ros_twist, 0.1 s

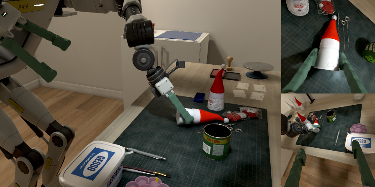R 539 -281 299, 62 45 -64, 37 -89 -27, 124. L 790 36 35, 59 11 -80, 44 -88 20, 54. Camera 954 -743 462, -36 84 -40, 92 39 -1

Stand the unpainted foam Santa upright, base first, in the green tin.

right_twist: {linear: {x: 0.000, y: 0.000, z: 0.000}, angular: {x: 0.00, y: 0.00, z: 0.00}}
right_gripper: {position: 0.124}
left_twist: {linear: {x: 0.000, y: 0.000, z: 0.000}, angular: {x: 0.00, y: 0.00, z: 0.00}}
left_gripper: {position: 0.049}
